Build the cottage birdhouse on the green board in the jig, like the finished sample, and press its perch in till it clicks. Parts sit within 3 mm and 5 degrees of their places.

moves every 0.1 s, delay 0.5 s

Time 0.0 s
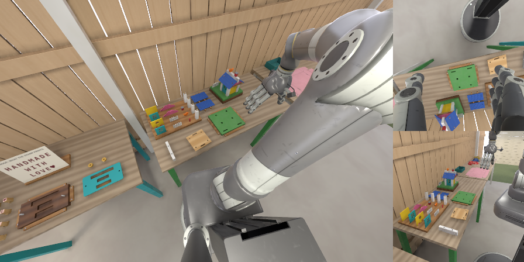C558 R593624374500600500402500479153t500408676i530590678m500590678r470590678e559523287

hold
R500502500
R500508500e500508500
R500516500e499516500
R500521500e500521500
R500525500e502521500
R500524499e501521500
R500522500e500521500
R500521500e500521500
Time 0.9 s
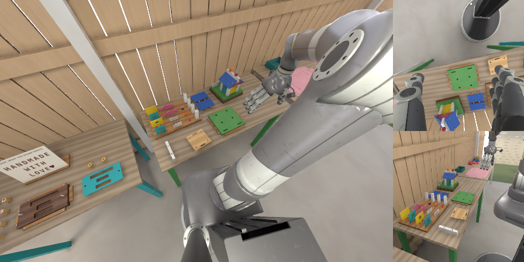C557 R593625374500600500402500479153t500408676i530590678m500590678r470590678e559522287

R500519500e499520500
R500518500e499520500
R500519500e500520500
R500520500e500520500
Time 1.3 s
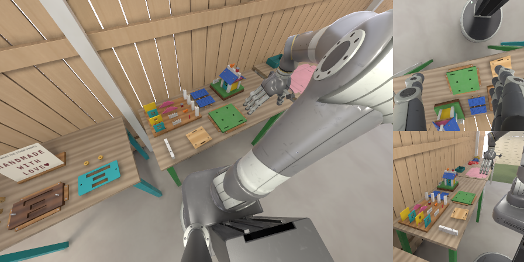C558 R593626373500600500402500479153t500408676i530590678m500590678r470590678e559522287

R500516500e499520499
R500509500e498515499
hold
hold
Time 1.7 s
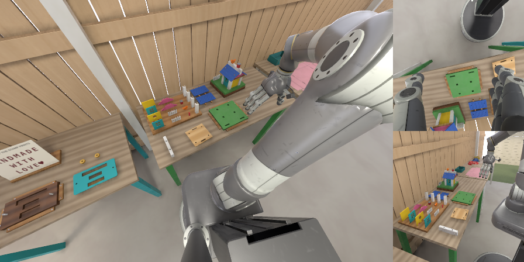C558 R593626374500600500402500479153t500408676i530590678m500590678r470590678e559523287

R500501500
hold
hold
B502500496
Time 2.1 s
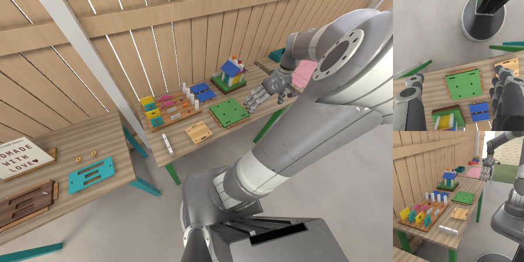C558 R593624374500600500402500479153t500408676i530590678m500590678r470590678e559523287

B507500484
B515500467
R501501501 B522499451
B527499440
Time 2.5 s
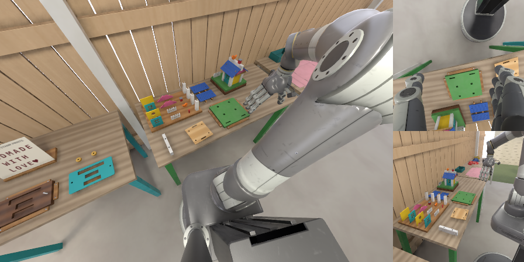C558 R593624374500600500402500479153t500408676i530590678m500590678r470590678e559523287

B528498437
B527498440
R501500499 B523499450
R500500499 B517499465
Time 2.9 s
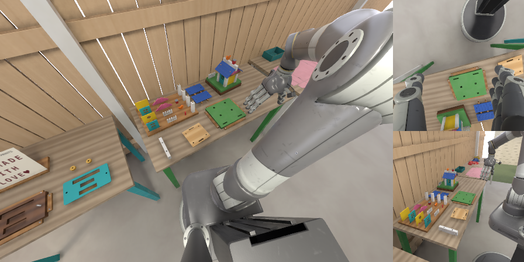C558 R593624374500600500402500479153t500408676i530590678m500590678r470590678e559523287

B509500481
R499499499
R499499499
R499500500
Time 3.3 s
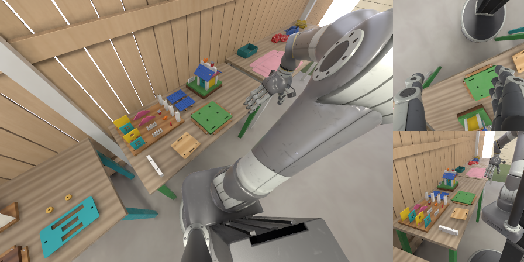C558 R593625373500600500402500479153t500408676i530590678m500590678r470590678e559523286

hold
hold
hold
Ri500501500r500501500
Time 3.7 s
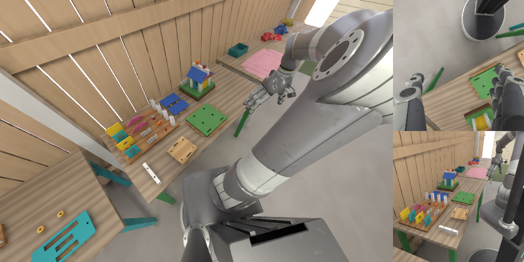C557 R593624373500600500402500479153t500408676i530590678m500590678r470590678e559523287

Ri500507497r500507497
Ri500517491r500517491
Ri500522487r500522487
Ri500517490r500517490
Ri500516489r500516489
Ri500511492r500511492
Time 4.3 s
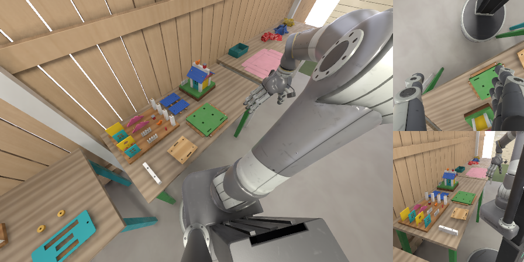C558 R593625374500600500402500479153t500408676i530591678m500590678r470591678e559523287

Ri500510492r500510492
hold
R498499500t500505500m500495500
R492496501500499500500t500512500m500488500
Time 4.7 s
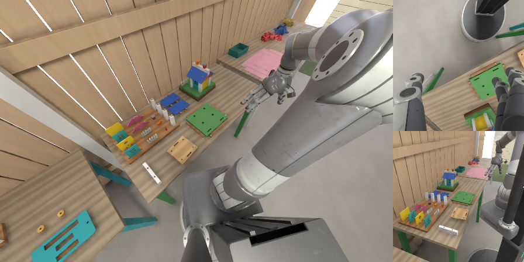C558 R593625374500600500402500479153t500407676i530611667m500590678r470611667e559523287

R482495503500497500500t500511500m500489500
R464498505500495500500t500510499m500490499
R448502507499494501500t500508499m500490499
R439507508499493501500t500507500m500489500
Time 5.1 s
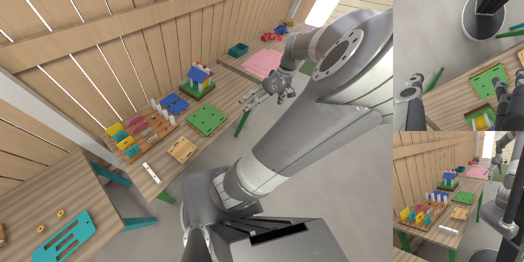C558 R593625373500600500402500479153t500408676i530624657m500590678r470624657e558523287

R437510509499492501500t500507500m500488500
R437512509500491501500t500507500m500488500
R437514509500491501500t500507500m500488500
R437515508500492501500t500508500m500488500
